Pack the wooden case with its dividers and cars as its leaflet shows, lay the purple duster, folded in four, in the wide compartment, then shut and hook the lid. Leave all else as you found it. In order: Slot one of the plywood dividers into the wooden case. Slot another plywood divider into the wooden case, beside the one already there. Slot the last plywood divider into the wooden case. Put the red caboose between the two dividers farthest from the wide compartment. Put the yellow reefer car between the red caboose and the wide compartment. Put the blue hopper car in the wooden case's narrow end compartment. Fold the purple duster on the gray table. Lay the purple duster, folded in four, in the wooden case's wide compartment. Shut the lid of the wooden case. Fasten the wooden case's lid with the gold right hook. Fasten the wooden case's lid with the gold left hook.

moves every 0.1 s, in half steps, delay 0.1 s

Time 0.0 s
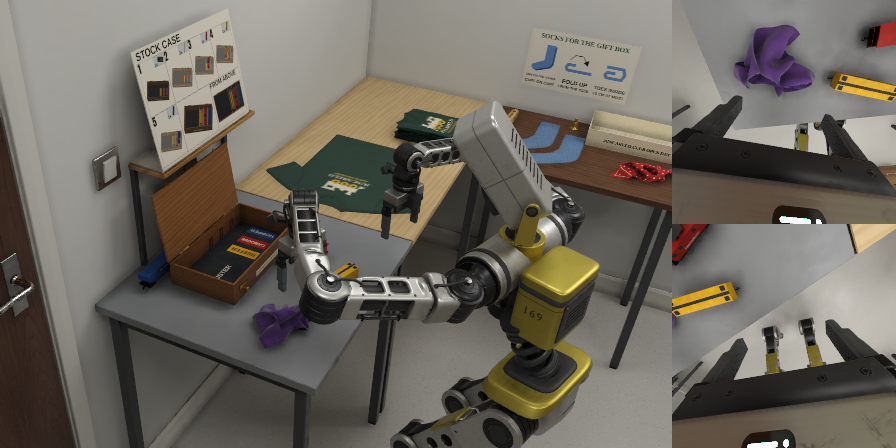C534 R560764646500600500570500572110e622719683 L496766588500600500570500572110e510721518

hold
B504500494
B513500479
B524499461
L498502506 B531498449
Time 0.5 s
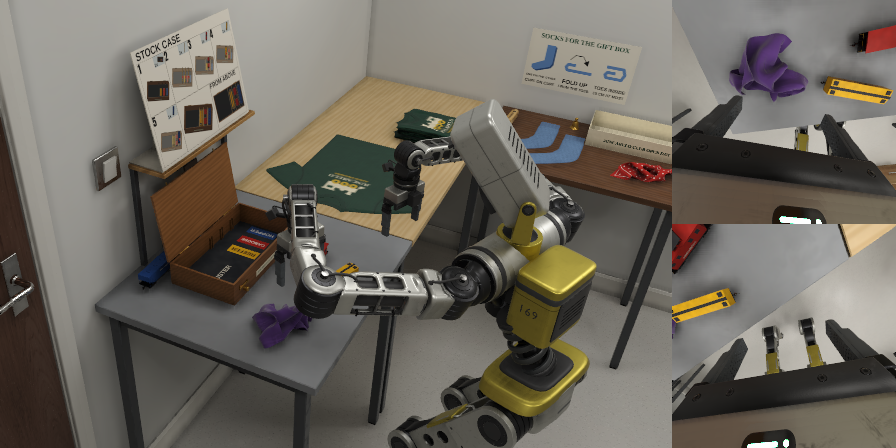C534 R562764657500600500575500566110e625719687 L493766604500600500575500566110e503721529

R501502504 B532498448
B527499456
B517500472
B506500492
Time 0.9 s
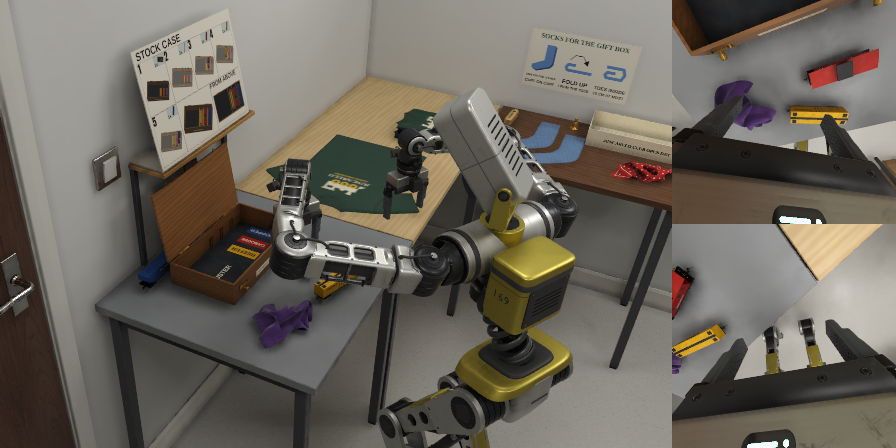C534 R565765672500600500582500557110e633719695 L491766627500600500582500557110e491721555

R499498496 L502498494 B502500509
B505500523
R498500499 L498500499 B511500534
B515501545
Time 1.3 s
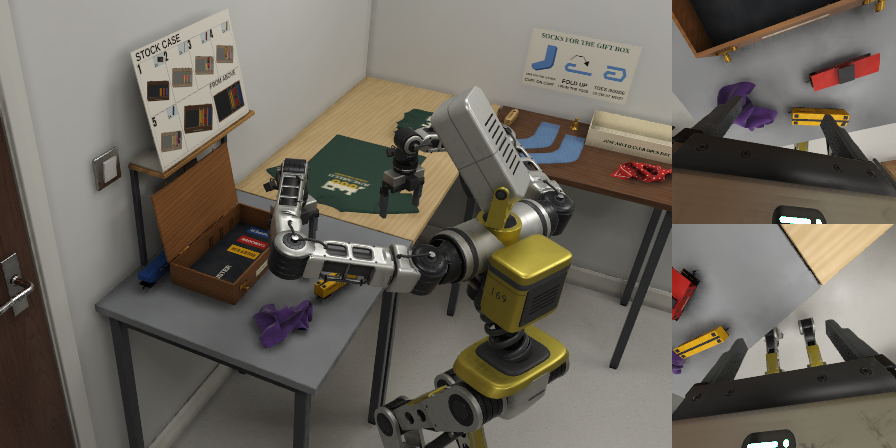C534 R558764670500600500579500562110e624719698 L487766620500600500578500562110e491721549

R498500499 L498500499 B518501554
L499500498 B521501562
B523501568
B524502573
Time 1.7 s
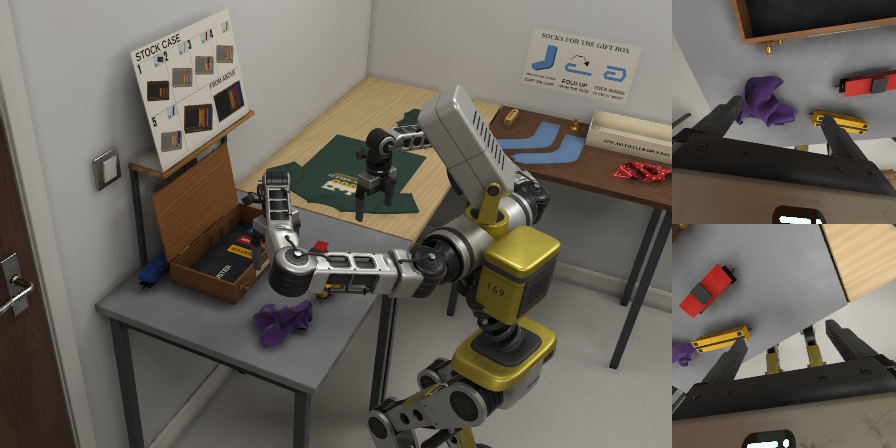C534 R538764664500600500566500575110e597719704 L477765602500600500566500575110e494721533

L501502498 B524502575
B524502575
B524502574
B523501570
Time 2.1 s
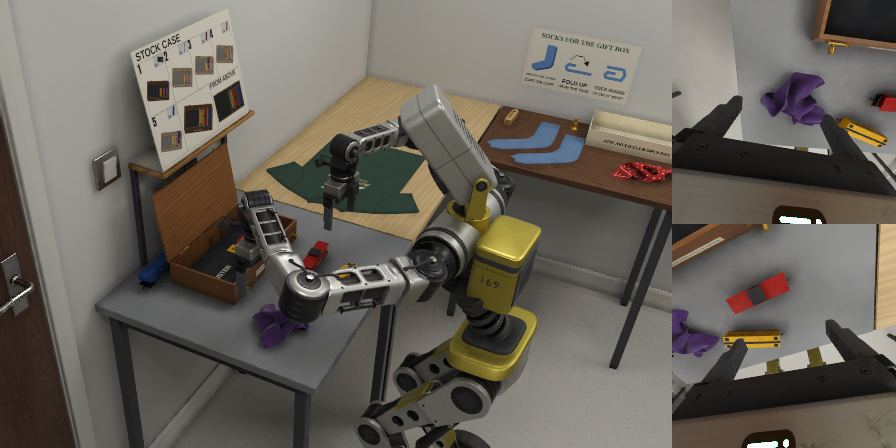C534 R514764652500600500547500588110e563719704 L469766577500600500547500589110e502721514

B521501564
L500498500 B518501556
B515501547
B511500536
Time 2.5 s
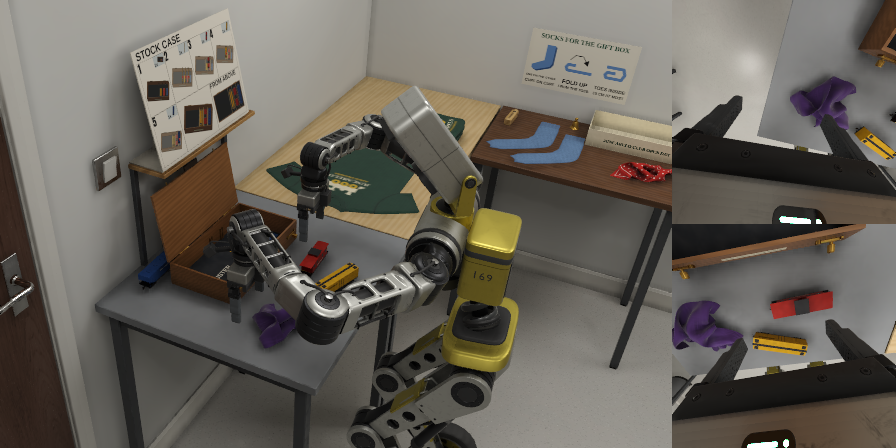C534 R497764638500600500529500596110e537719699 L467766556500600500529500596110e511721501

L499500502 B508500524
B504500512
R501500502 L499500504 B501500508
B500500516
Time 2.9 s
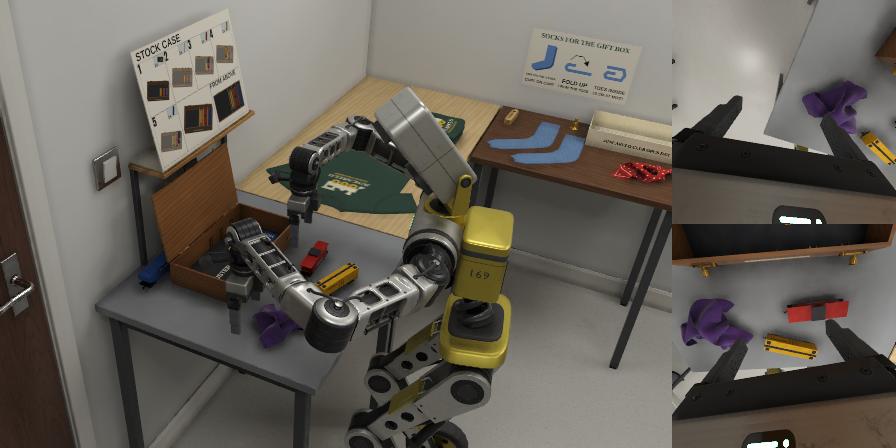C534 R494764635500600500525500597110e530719697 L467766552500600500525500597110e514721498

L502500499 B500500532
R499500498 B500500548
R499500496 B500500559
B500500566
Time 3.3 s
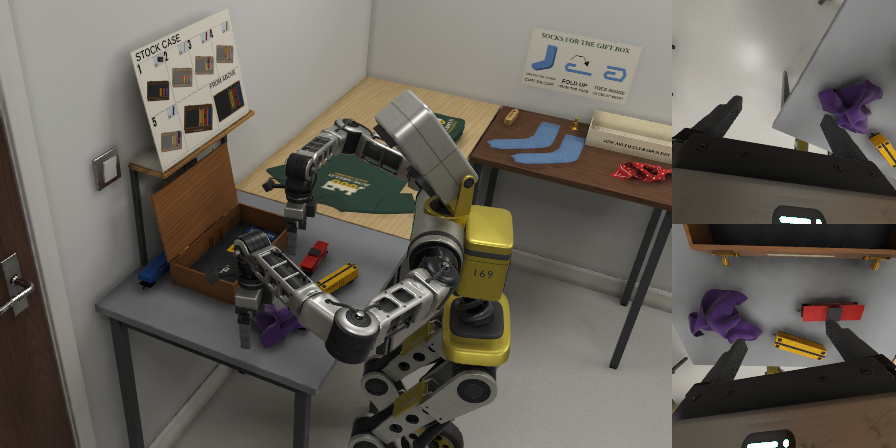C534 R491764622500600500512500599110e518719688 L475766536500600500512500599110e528721489

L501500498 B500500568
B500500566
B500500559
L499498502 B500500549
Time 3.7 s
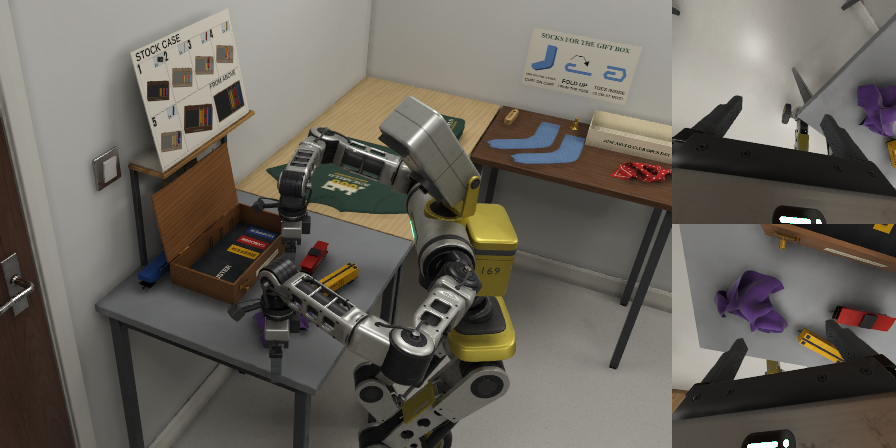C534 R489764601500600500492500600110e502719672 L491766515500600500492500600110e552721478

B500500536
B500500520
R499500502 L498500501
R499500504 L497500503
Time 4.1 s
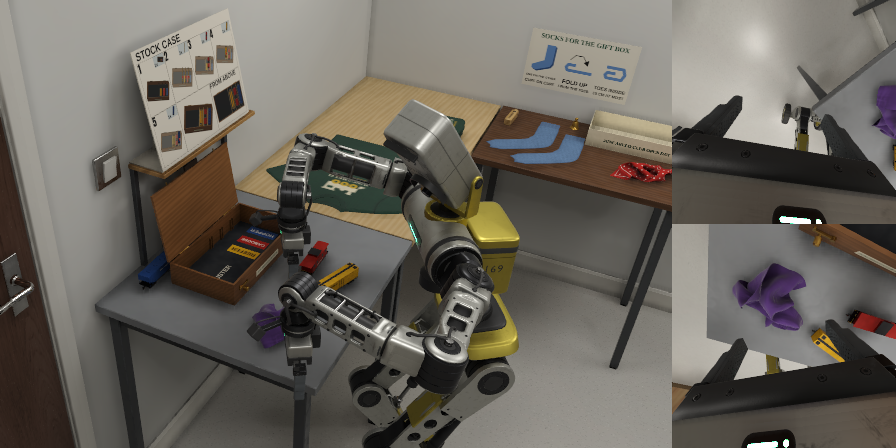C534 R489764594500600500485500599110e497719665 L497766508500600500485500599110e561721476

hold
hold
hold
R499502512498506499460
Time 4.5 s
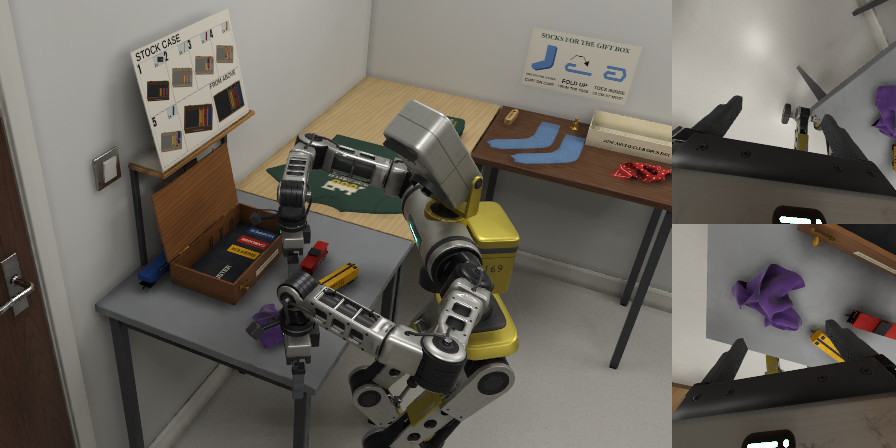C534 R489764595500600500485500599110e497719666 L497766508500600500485500599110e561721476

R497502528496514501460
R494504552491526502460
R491506572485538502460
R488508594483548502460
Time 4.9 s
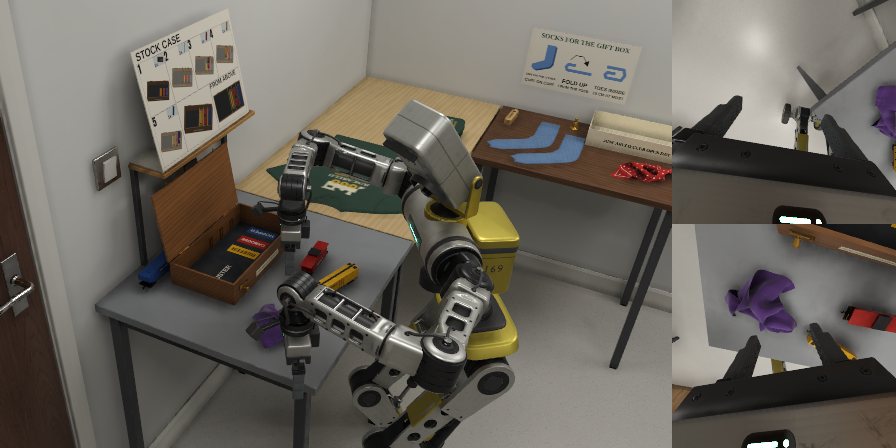C534 R488766608497600491509509599041e500721680 L497766508500600500485500599110e561721476

R487508606481552503462
R487508610481556503500
R487508612481556501500
R485508612479556501500
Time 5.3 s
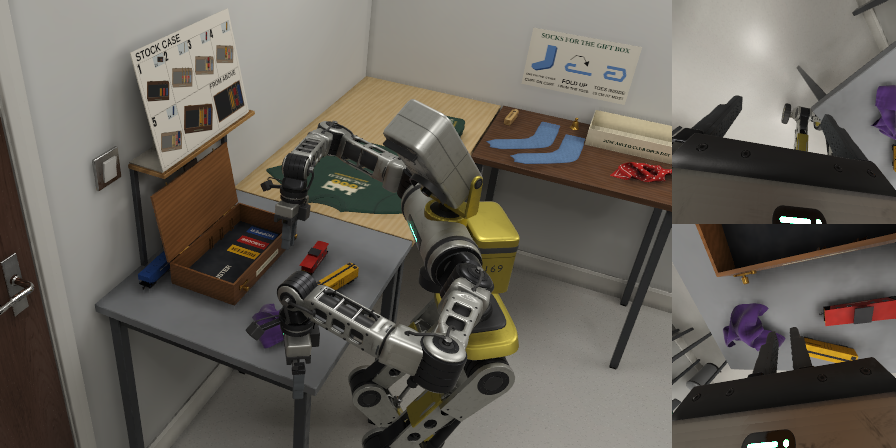C534 R485767629490598480544522587018e516727706 L497766508500600500485500599110e561721476

R485508610478554498500
R485508610475554493500
R485508612473552491500
R485508612474552489500
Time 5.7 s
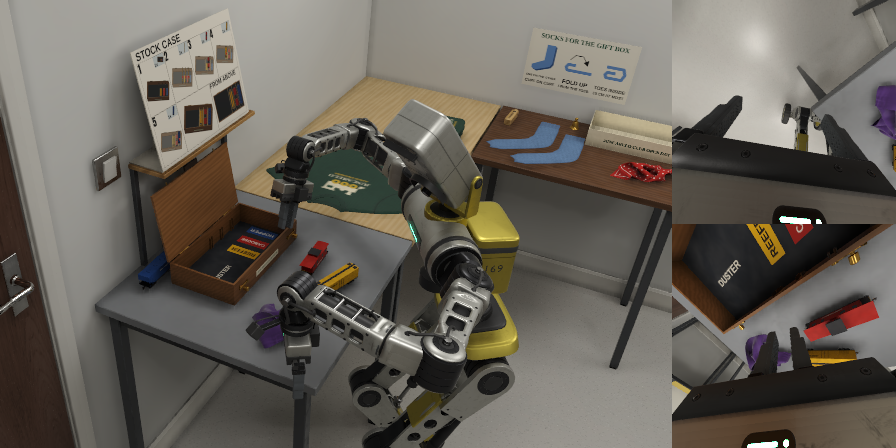C534 R482769657483592466578534552018e540732723 L497766508500600500485500599110e561721476

R485506612474552489500
R483508611472552490500
R477510610472552490500
R470514606471550486500
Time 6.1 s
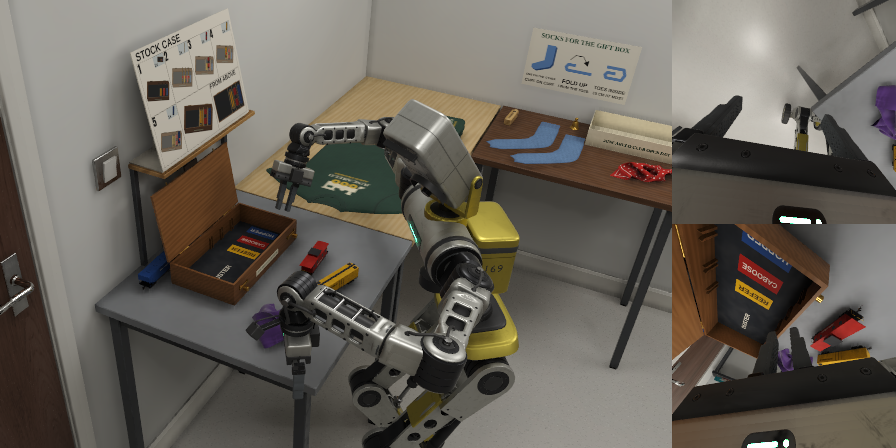C534 R478771679475586456593535515018e558733729 L497766508500600500485500599110e561721476

R460518603468548481500
R453522599466546481500
R446524593466546481500
R440526586464546478500
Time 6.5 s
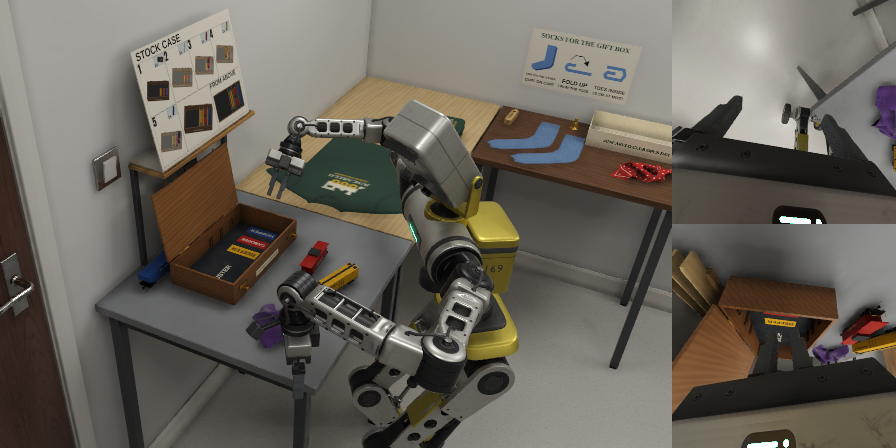C534 R468775701469577444594519473018e557733729 L497766508500600500485500599110e561721476

R433528575464546478500
R421530556475532485500e417510478
R414530535487516493500e396510464
R412528512497506497500
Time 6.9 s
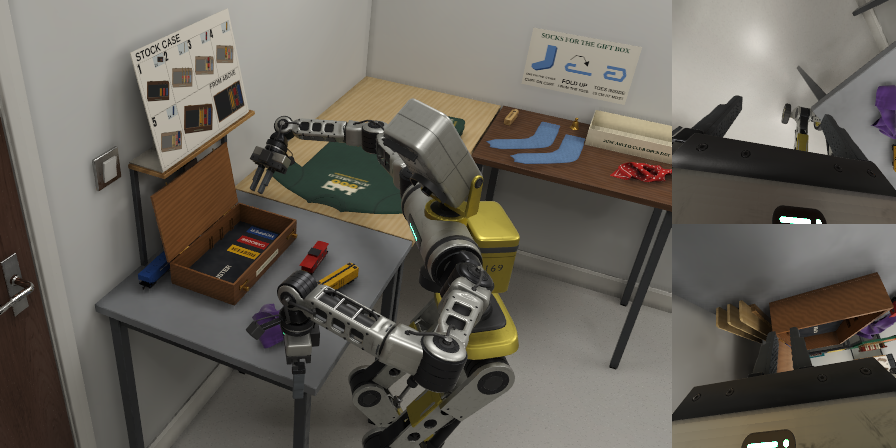C534 R452781714463569438586500449018e539736723 L497765508500600500485500599110e561721476

R419526495
R441520489502500501500
R463512490
R481504495
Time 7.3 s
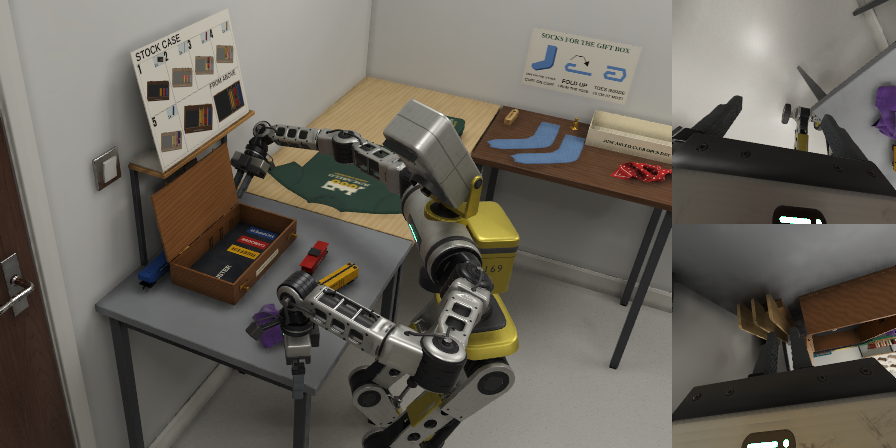C534 R438786713463569438586500448018e522739712 L497766508500600500485500599110e561721476

hold
R498500499
hold
hold
R498510493500500500496
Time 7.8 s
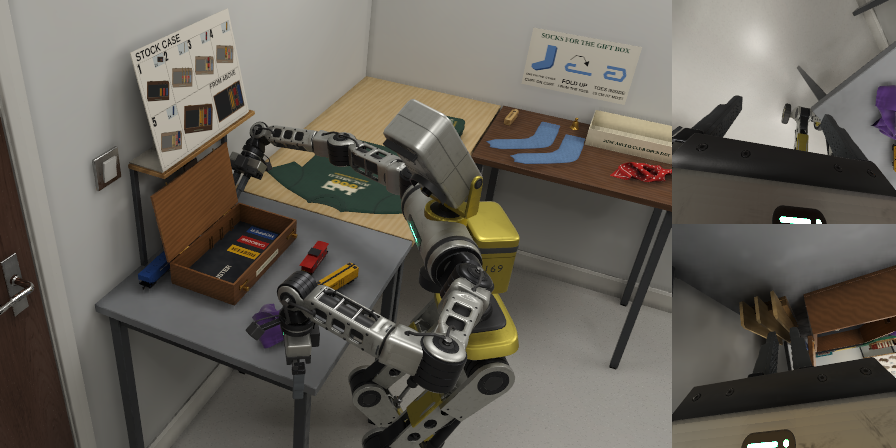C534 R438786713463570439586500448018e521739711 L497766508500600500485500599110e561721476

R495520486500498500500
R492526481
R491526481
R491522481
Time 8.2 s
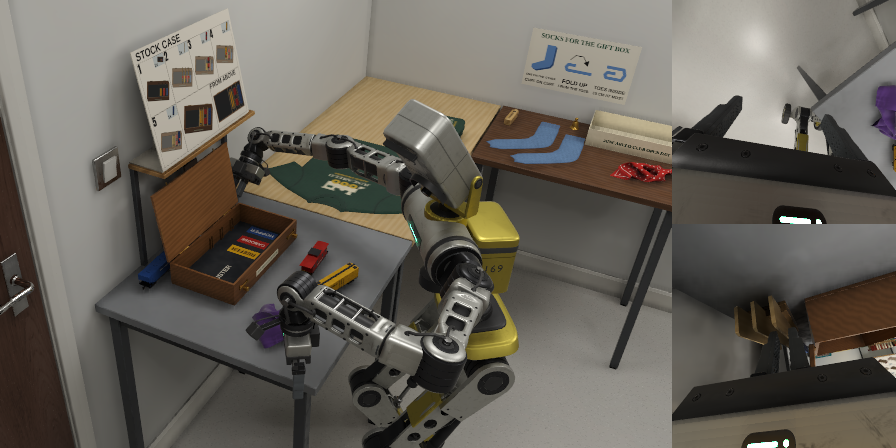C534 R436791709463570438586500449014e520742710 L497766508500600500485500599110e561721476

R491522481
R490520483
R491516487
R496508493
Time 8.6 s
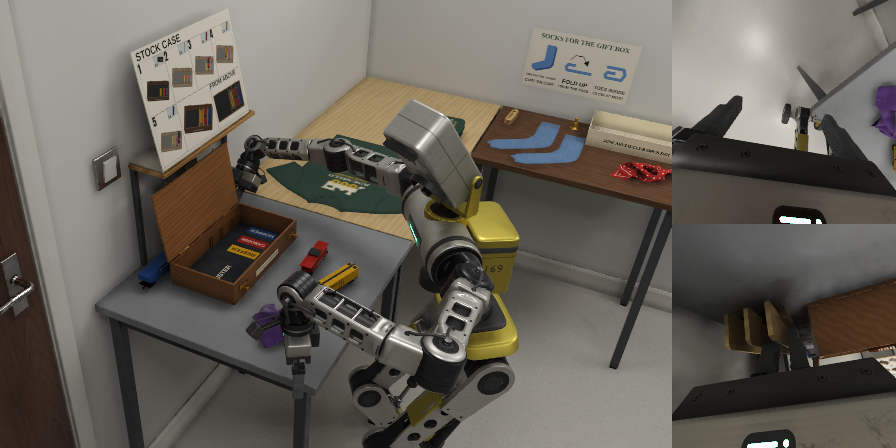C534 R434795705463570438586500449014e518744708 L497766508500600500485500599110e561721476

R499502498
hold
R500500500500500500486
hold
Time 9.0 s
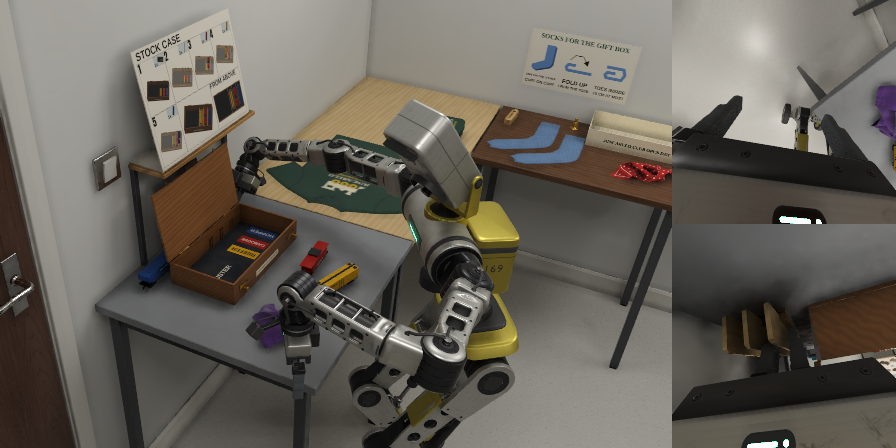C534 R434795705463570438586500449005e518744708 L497766508500600500485500599110e561721476

hold
hold
hold
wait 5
R505500503500504500500
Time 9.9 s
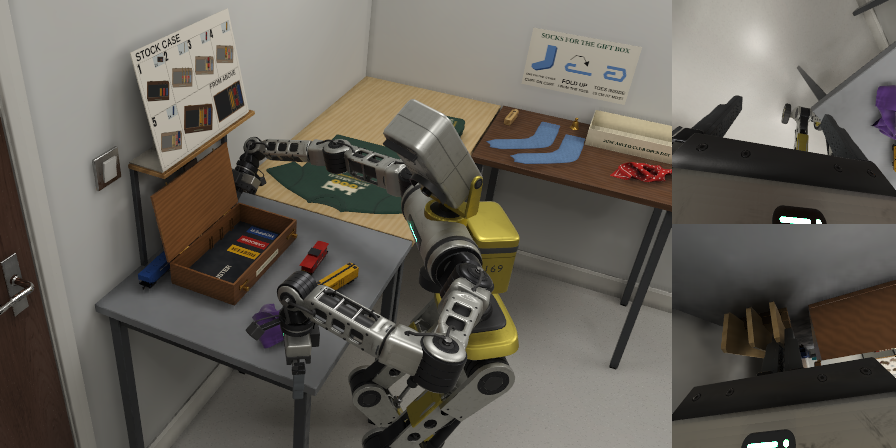C534 R434795705463570438586500449004e518744708 L497766508500600500485500599110e561721476

R513500507500510500500
R518500511500512500500
R518500511500512500500
R518500509500514500500
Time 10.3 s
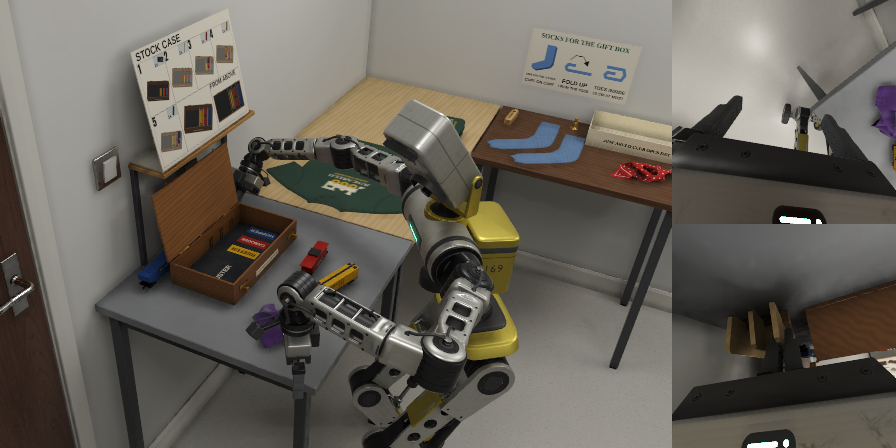C534 R437795707459570441582500443004e527742715 L497766508500600500485500599110e561721476

R521500508500514500500
R521500506501514498500
R520500503500514500500
R519498505500512500500
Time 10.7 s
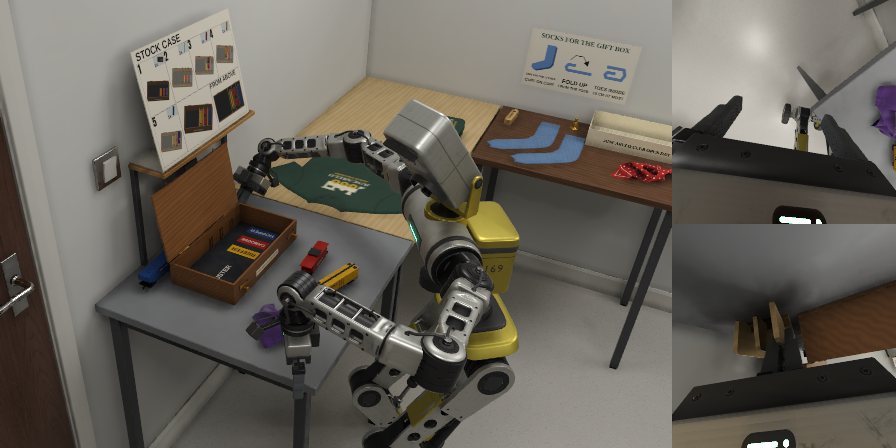C534 R441795708453570446575500434004e536740721 L497766508500600500485500599110e561721476

R521494508498510499500
R518486511
R517482515
R522484520
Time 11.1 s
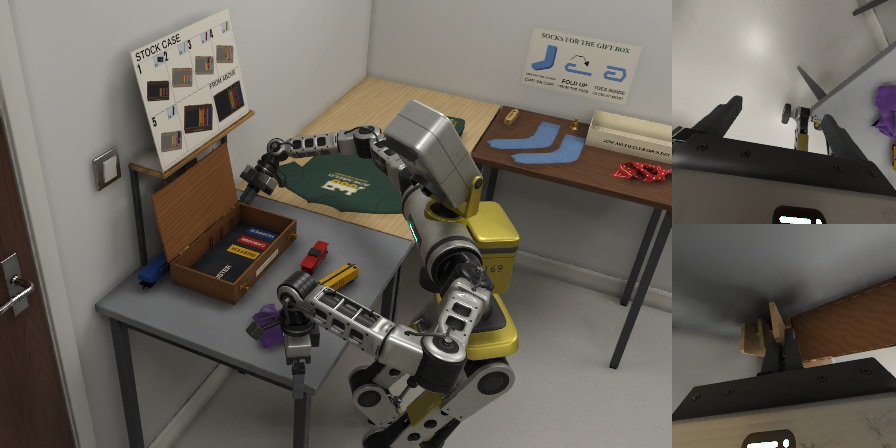C534 R445793710450569449571500430004e542738724 L497766508500600500485500599110e561721476

R527492530
R539496541
R551498551
R556500556
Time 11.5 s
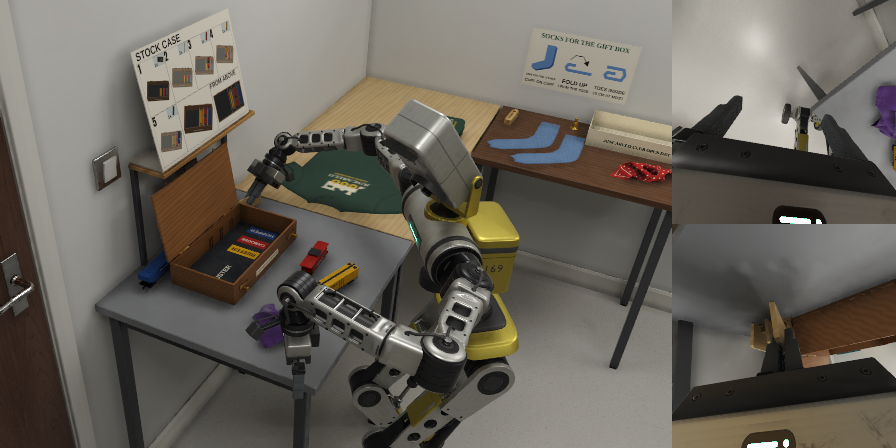C534 R453792718450569449571500430004e549737727 L497766508500600500485500599110e561721476

R556500556
R558494548500502500500
R559482536500504500500
R557462511500508500500
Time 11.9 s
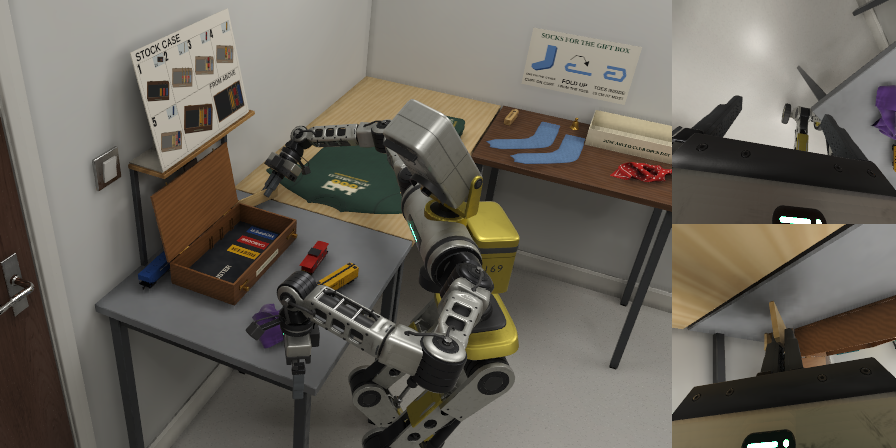C534 R467790730449569449570500429004e559734729 L497766508500600500485500599110e561721476

R554448485501512498500e587482506
R549442463501516498500
R538448450500518500500
R512466431500524500500
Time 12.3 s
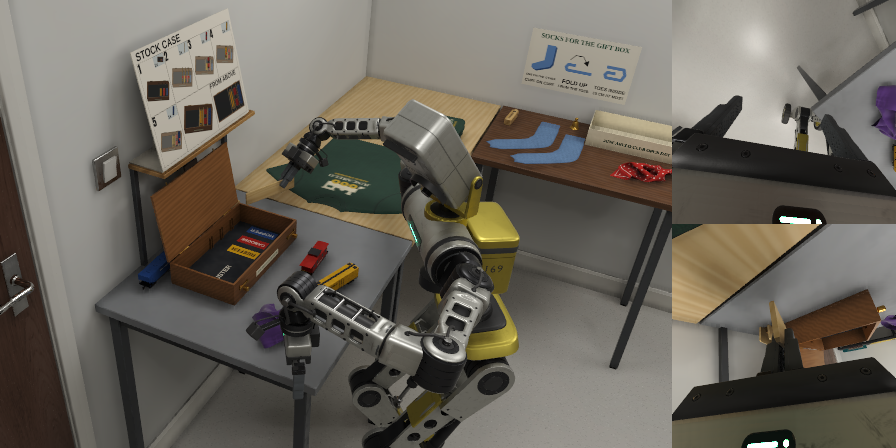C534 R477780725444570455563500422004e578729729 L497766508500600500485500599110e561721476

R488482412500530500500
R477490405498530499500
R475494407498528499500
R478498418498528499500
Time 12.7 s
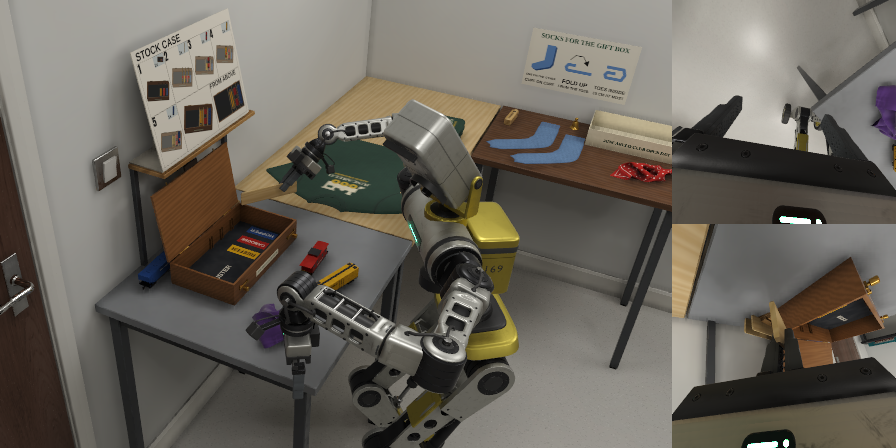C534 R474776706436570469545501411004e579722728 L497766508500600500485500599110e561721476

R481500431499528502500
R483500438499526502500e468508504
R481502437498530501500e460544510
R477502438499534502500
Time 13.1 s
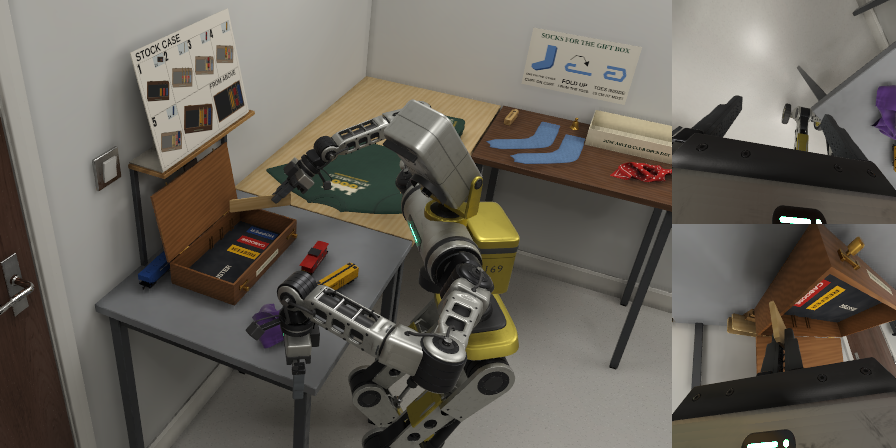C534 R470776690431570482526501403004e572724729 L497766508500600500485500599110e561721476

R474502433501538504500
R474502427501540504500
R473500421499544504500
R474500419499544504500
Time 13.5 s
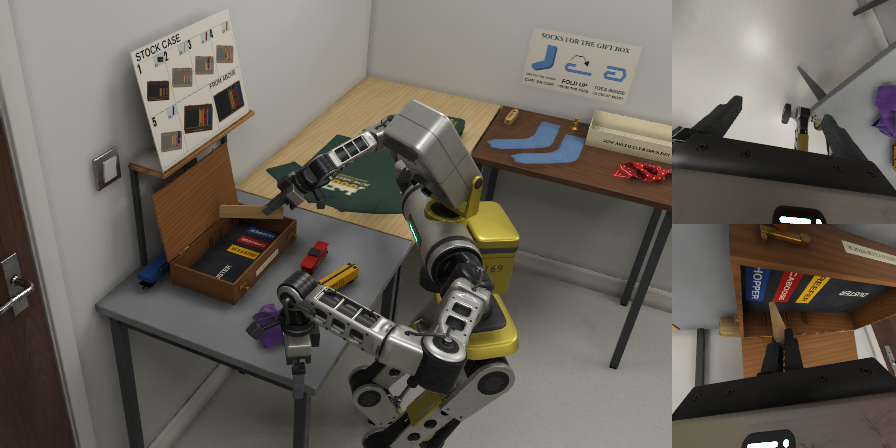C534 R465776675427568502498501400004e548737726 L497766508500600500485500599110e561721476

R476502417501542504500
R477504422501542502500
R482504433499536502500e394542408
R489502454499522502500e434514435
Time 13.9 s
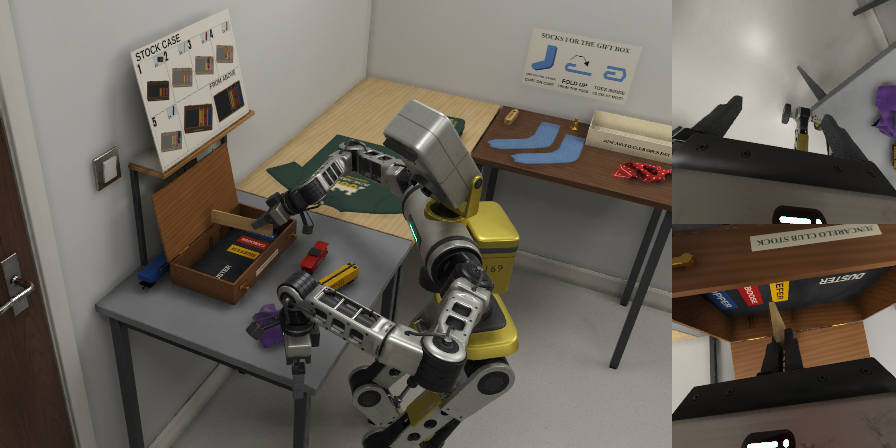C534 R459777657429566525467500406004e520751708 L497766508500600500485500599110e561721476

R495500474502512501500e464498466
Re483490485
hold
R500502500498500499500e499488502
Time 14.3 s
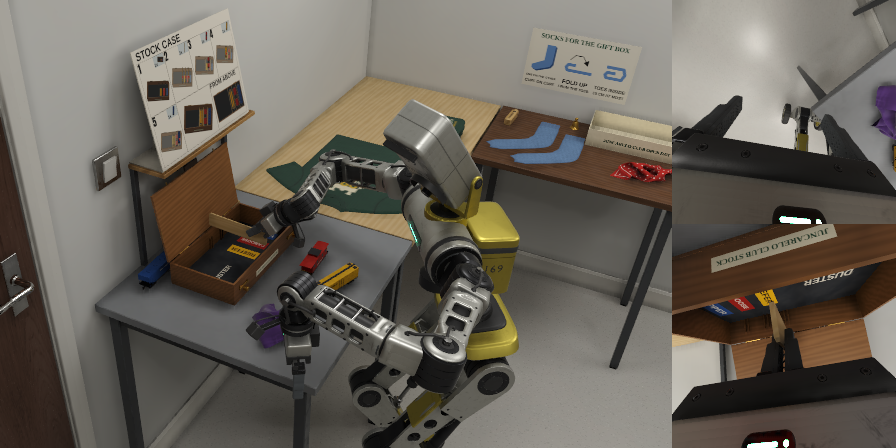C534 R458777652431565532459501409004e515750704 L497766508500600500485500599110e561721476

Re499488502
hold
hold
hold
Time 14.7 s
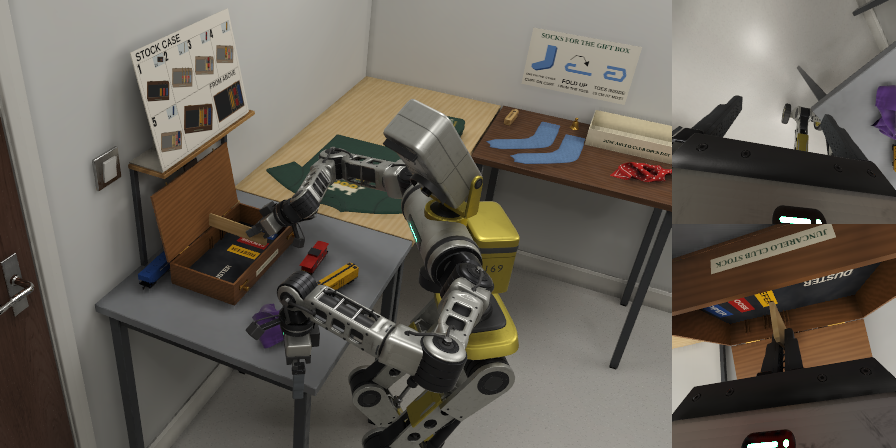C534 R458777652431566531459500409004e515748704 L497766508500600500485500599110e561721476

R499506502
R498514501
R500514500
R505510497500498500500
R507508498
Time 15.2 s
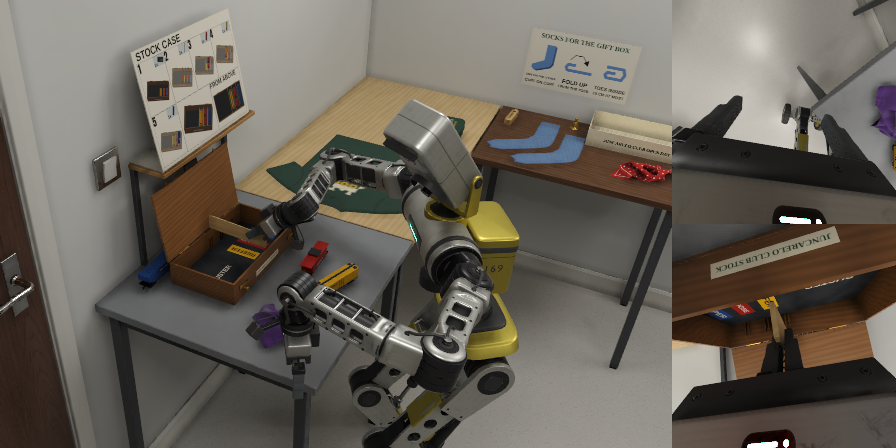C534 R458779652431566531459500409004e516749704 L497766508500600500485500599110e561721476

R504508499
R502512499501500498500
R502514499
R501518498497500495500
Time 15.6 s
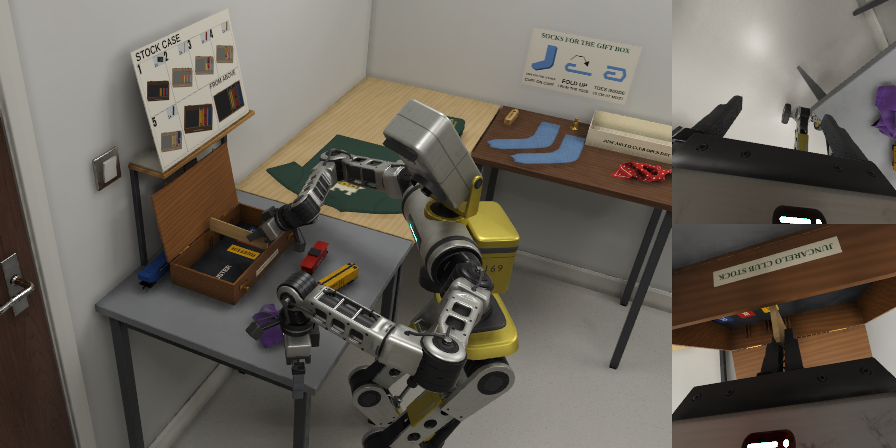C534 R459781652431566531459500409004e516750704 L497766508500600500485500599110e561721476

R500522500496500493500
R500526500498500493500
R498530501499500496500
R498536501499500498500
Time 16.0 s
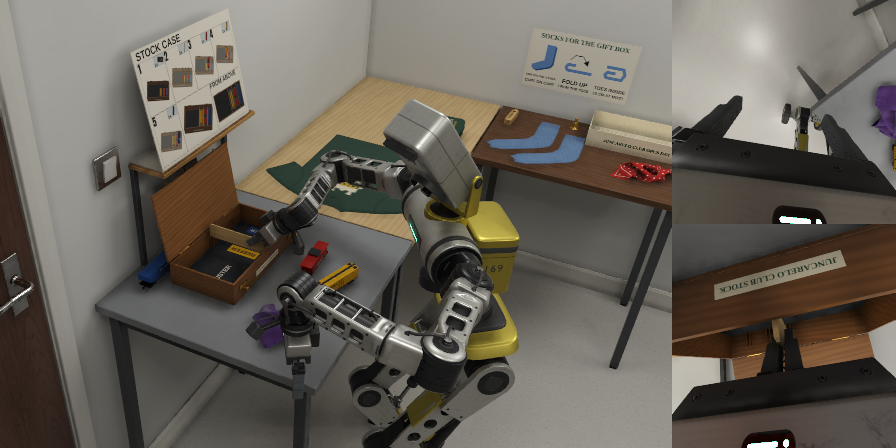C534 R458786652434569530459500409004e517752704 L497766508500600500485500599110e561721476

R500538500
R500530500
R500520500
R500510500
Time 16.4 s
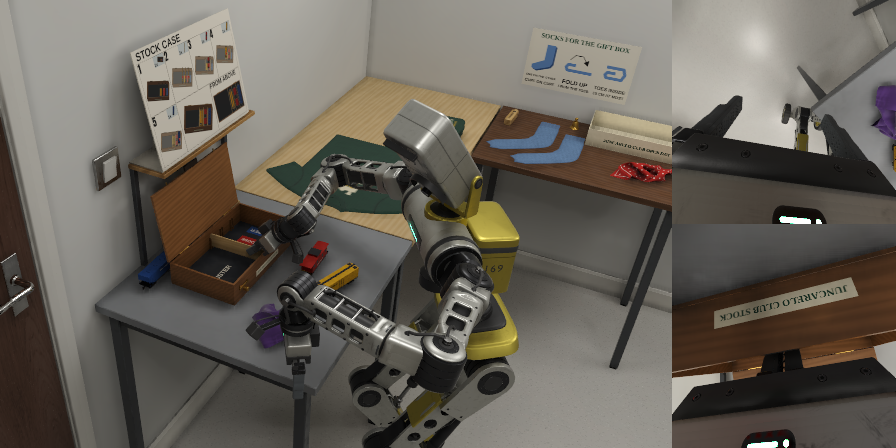C534 R458793652435570529459500409004e517754704 L497766508500600500485500599110e561721476

hold
hold
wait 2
R500500500500500500510
hold
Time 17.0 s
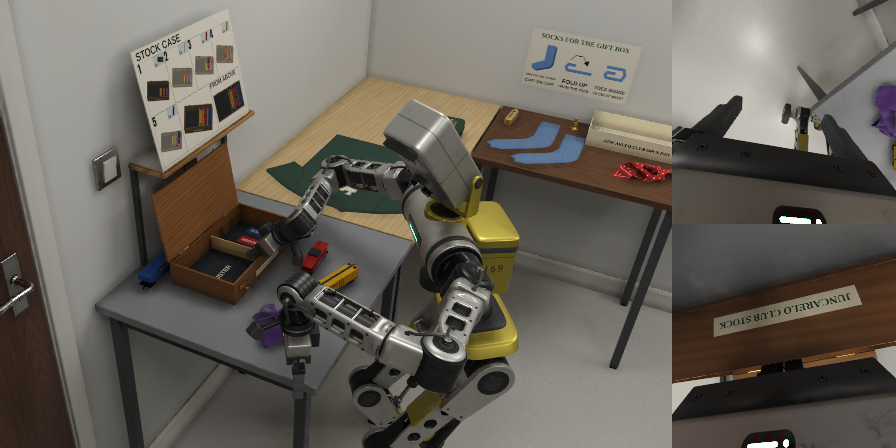C534 R458794652435570529459500409004e518755704 L497766508500600500485500599110e561721476

hold
hold
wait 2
R500488500
R500474500
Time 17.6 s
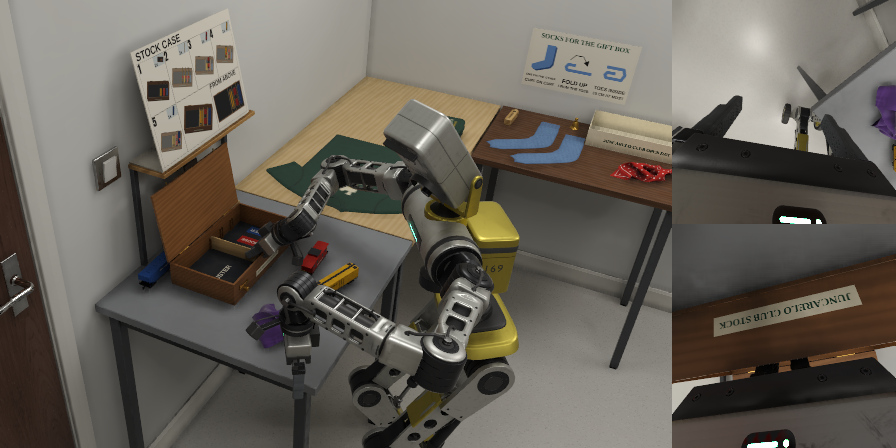C534 R458793652435570529459500409014e517754704 L497766508500600500485500599110e561721476

R502454507
R504442516500498500500
R509456536500484500500
R512474555500468500500
